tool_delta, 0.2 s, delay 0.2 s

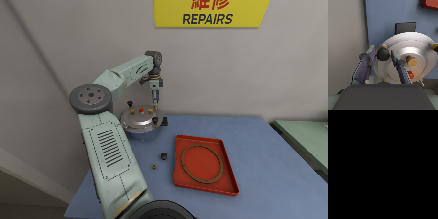R -54 378 582, 0 100 0, 0 0 -100, 40. Base. Camera 561, 0 61 79, 100 0 0

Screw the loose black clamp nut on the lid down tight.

R500500500500500498482 B500500500
